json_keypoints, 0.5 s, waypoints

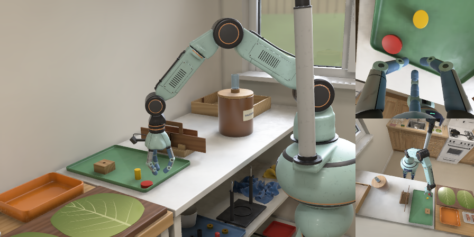R 435 345 47, 0 0 -100, -3 -100 0, 28, tips 0 -23 146, 18 11 146, -18 11 146. Base. Camera -484 1446 666, 57 -77 -29, -81 -59 -5
{"arm": {"points": [435.4, 344.8, 167.4, 436.2, 368.6, 47.4, 434.6, 320.9, 47.4], "thumb": [0.0, -23.0, 146.2], "index": [18.4, 10.6, 146.3], "middle": [-18.3, 10.9, 146.5]}, "base": [0.0, 0.0, 0.000]}

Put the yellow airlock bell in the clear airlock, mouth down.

{"arm": {"points": [472.7, 341.8, 212.9, 506.5, 398.7, 108.7, 505.1, 342.8, 93.8], "thumb": [0.0, -26.6, 145.9], "index": [23.4, 13.1, 146.2], "middle": [-23.2, 13.9, 146.4]}}
